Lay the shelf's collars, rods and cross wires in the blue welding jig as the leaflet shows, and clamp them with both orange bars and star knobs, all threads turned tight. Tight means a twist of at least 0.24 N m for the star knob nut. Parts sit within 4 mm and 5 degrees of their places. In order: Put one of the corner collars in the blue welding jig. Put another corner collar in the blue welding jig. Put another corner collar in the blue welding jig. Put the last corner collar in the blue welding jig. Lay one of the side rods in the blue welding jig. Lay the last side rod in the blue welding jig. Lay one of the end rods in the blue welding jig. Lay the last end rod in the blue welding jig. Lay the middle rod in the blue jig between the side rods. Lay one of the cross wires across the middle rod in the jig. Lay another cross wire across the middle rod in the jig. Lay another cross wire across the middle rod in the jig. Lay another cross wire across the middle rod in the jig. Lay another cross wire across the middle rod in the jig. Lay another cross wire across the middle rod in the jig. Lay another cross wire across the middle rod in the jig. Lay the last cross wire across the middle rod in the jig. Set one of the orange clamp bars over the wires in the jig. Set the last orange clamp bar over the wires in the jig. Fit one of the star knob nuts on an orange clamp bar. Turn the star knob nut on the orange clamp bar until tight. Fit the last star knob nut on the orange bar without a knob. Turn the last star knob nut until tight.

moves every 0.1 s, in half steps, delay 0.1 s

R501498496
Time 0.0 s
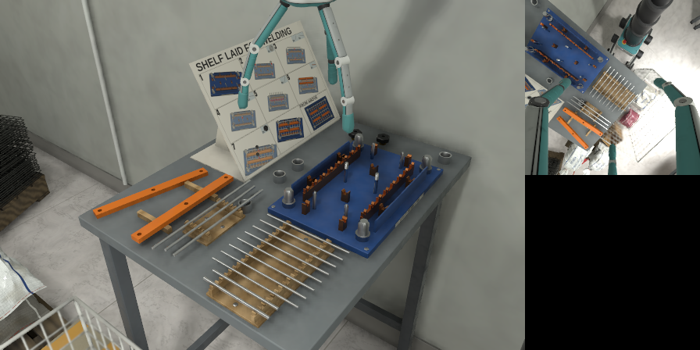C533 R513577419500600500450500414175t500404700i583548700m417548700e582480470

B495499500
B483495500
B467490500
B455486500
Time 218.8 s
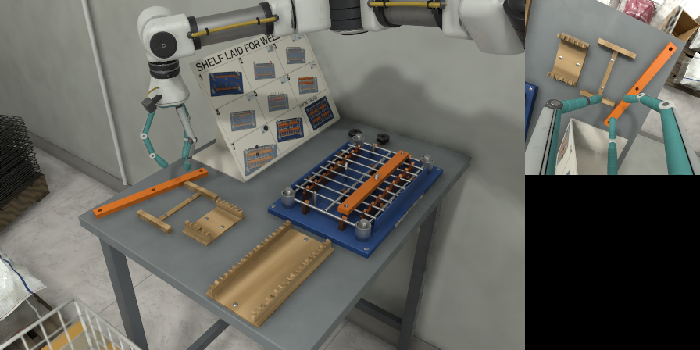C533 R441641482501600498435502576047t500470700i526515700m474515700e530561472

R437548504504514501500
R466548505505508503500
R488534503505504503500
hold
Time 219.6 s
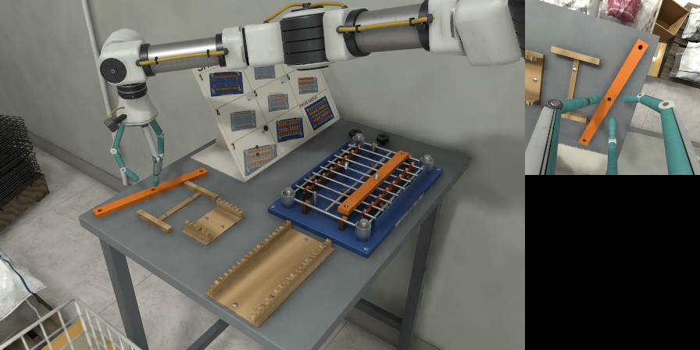C533 R429651484500600500442500581047t500470700i526515700m474515700e519566460

R507520496
R507532494
R507534496
R505528497
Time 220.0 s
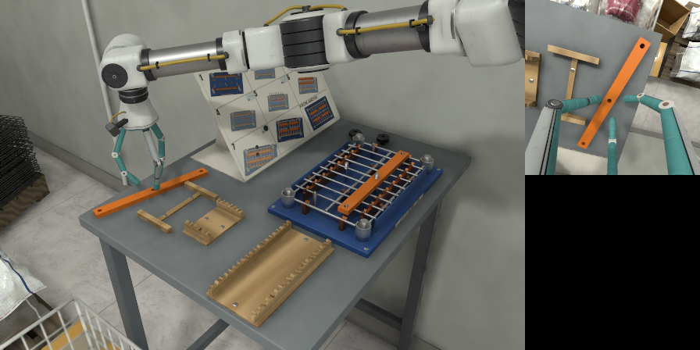C533 R429655483500600500442500581047t500470700i526515700m474515700e518568458

R505518497
hold
hold
hold
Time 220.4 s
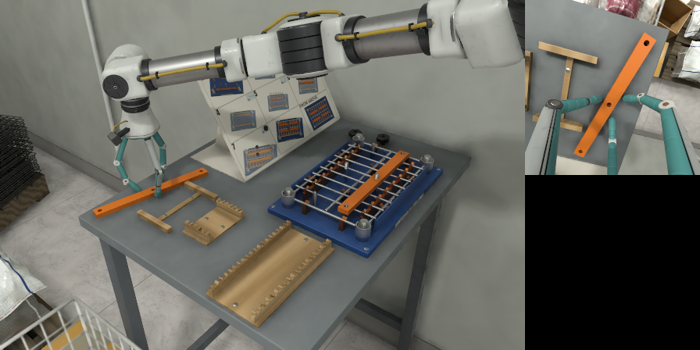C533 R429658483500600500442500581047t500470700i526515700m474515700e517569457

hold
R506496498t500507502i491495500m509495500
hold
Rt500508501
Rt500511499
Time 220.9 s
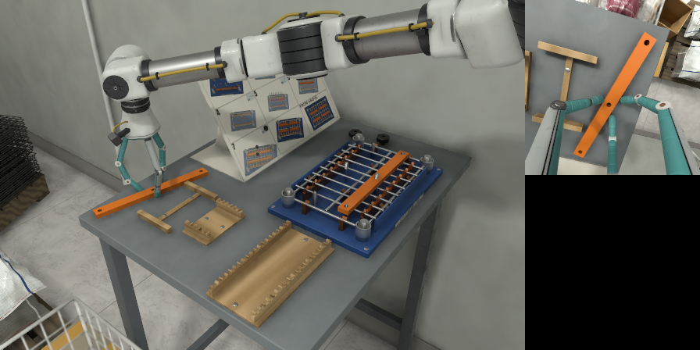C533 R429658484500600500442500581032t500475702i518511700m481511700e517569457

Rt500512498m501499499
Ri500498499m502498499
Ri500495498m502495498
Ri499492498m503492498
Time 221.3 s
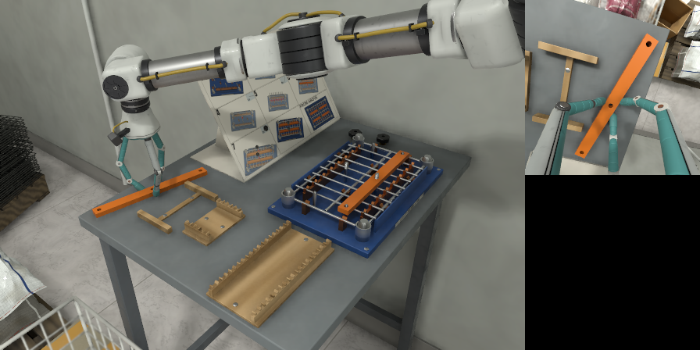C533 R429658484500600500442500581030t500480702i518513700m482513700e517569457

Ri499489497m503490497
Ri498488498m503488498
Ri498487498m503487497
hold
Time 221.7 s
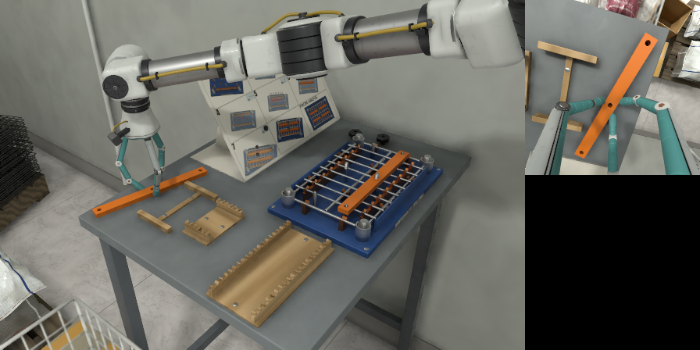C533 R429658484500600500442500581029t500478702i518510699m483510699e517569457

hold
R507482496
R507466494
R509438496
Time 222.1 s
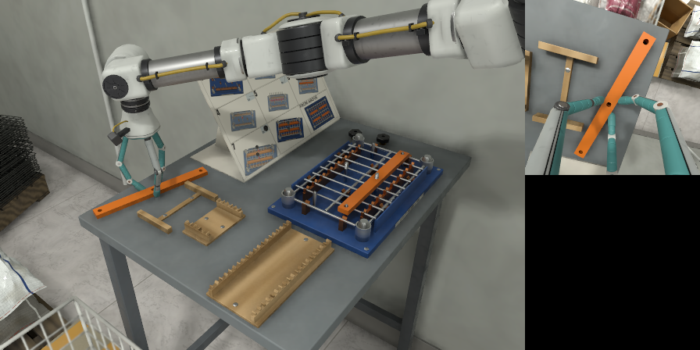C533 R429658483500600500442500581029t500475703i518507699m483508698e518569458

R513418493
R525412483500498500500
R539418469
R560436453500496500500e563470566
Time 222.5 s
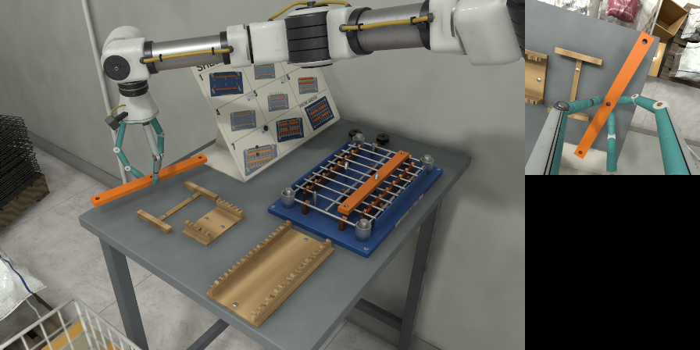C533 R431645482500600501441500581029t500475703i518507699m483507698e524564466

R577450440498496501500e570466571
R595466428498494501500e578460570
R605478419498492499500
R610490422498492499500
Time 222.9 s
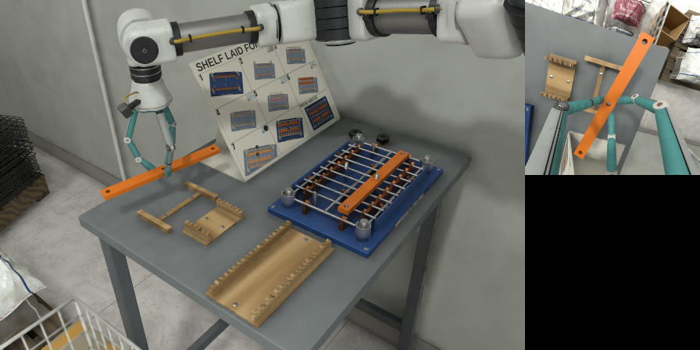C533 R443638472499600501439499579029t500475703i518507699m483507698e538557479

R610494430498492499500
R611496448498492499500
R612496462498492499500
R615498480498492499500
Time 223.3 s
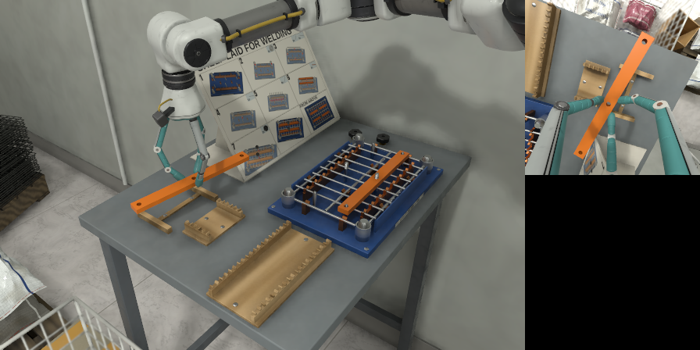C533 R462637461499600501435499576029t500475703i518507699m483507698e552547487

R620498493498492499500
R625496511498492499500
R632496523499492498500
R636496539499490498500e595394508
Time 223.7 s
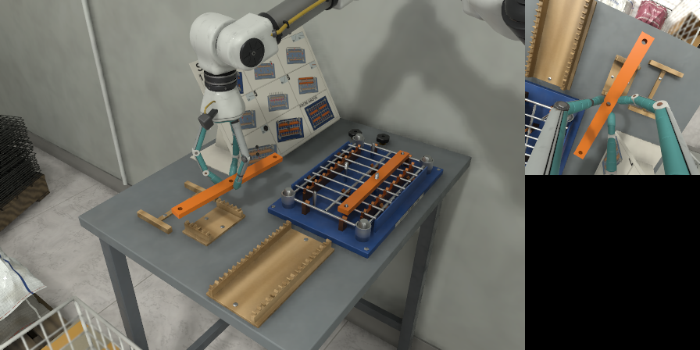C533 R482638460499600500431499573029t500475703i518507699m483507698e566531491

R639496548500490500500e597398499
R641496556498490499500
R642496560498490499500
R642496562499490498500
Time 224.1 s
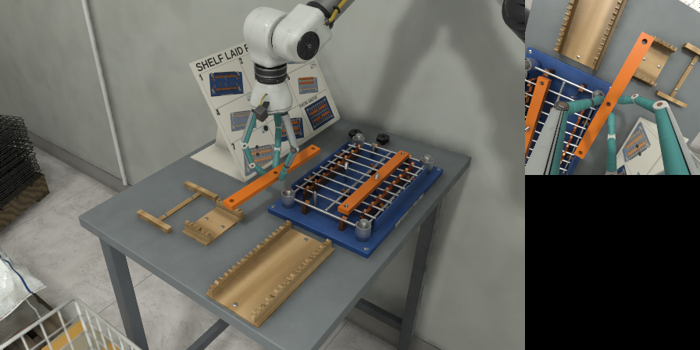C533 R505638468499600500427499569029t500475703i518507699m483507698e583513490

R642496560500492500500
R637498557500492500500e583432468
R628500553e573448471
R600508542499496498500e551472481
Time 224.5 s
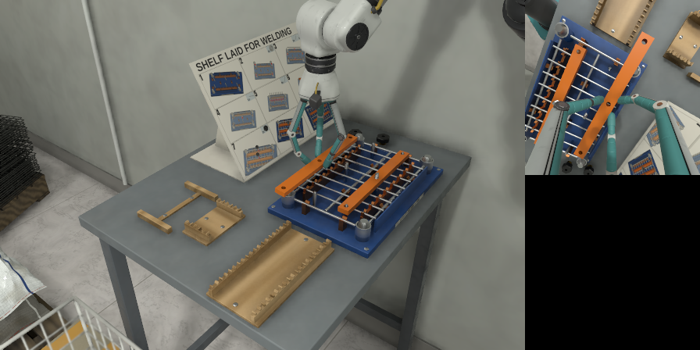C533 R529638479499600500424499565029t500475703i518507699m483507698e598499484

R570512529e526486489
R537512515
hold
hold
